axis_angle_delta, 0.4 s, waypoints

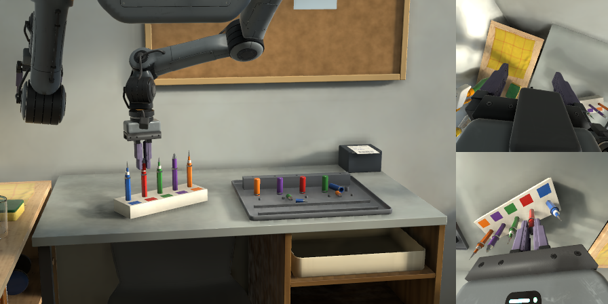R 321 76 132, 0 0 -100, -25 97 0, 13. L 466 368 326, 40 19 -90, 17 -98 -12, 94. Base. Camera -1459 81 579, 96 -13 -23, -14 -99 0

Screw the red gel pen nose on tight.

right position: 0.0 0.0 0.1; rotation: 0.00 0.00 -1.00 7.0; gripper: 2.8
left position: 0.0 0.0 0.1; rotation: 0.83 -0.23 -0.51 0.1
base: 0.0 0.0 0.0
